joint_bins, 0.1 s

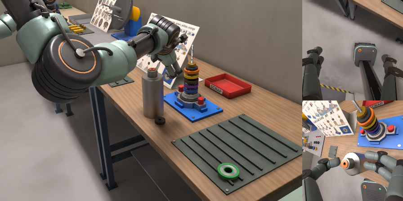R joints -8 43 105 67 -50 107, 523 -317 214, 60 44 -67, -6 -81 -59, 46, tips 0 -33 129, 12 31 132, -12 30 130. L joints 11 5 105 5 -115 91, 458 259 180, 0 0 -100, 0 -100 0, 126, tips 0 75 145, 12 -74 147, -12 -74 147. Torso joints 928. Base. Camera -168 -852 550, 66 58 -48, 64 -76 -3

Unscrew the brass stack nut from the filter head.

142 119 129 109 101 161 76 128 128 128 128 128 128 128 128 128 128 128 128 128 128 128 255 128 128 128 128 128 128 128 128 128 128 128 128 128
